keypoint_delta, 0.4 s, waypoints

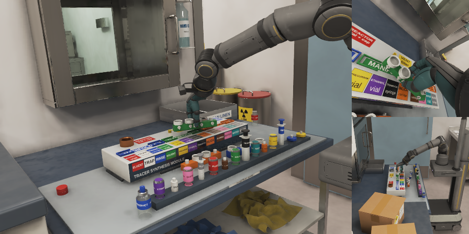R 42 257 929, 0 100 0, -27 0 96, 14, tips 13 26 104, 19 53 105, 6 53 105. Base. Camera 1145, -2 25 97, 100 7 0

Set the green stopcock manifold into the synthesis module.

R465500494502500516498500483t502523491i499489496m499489495 B500500500
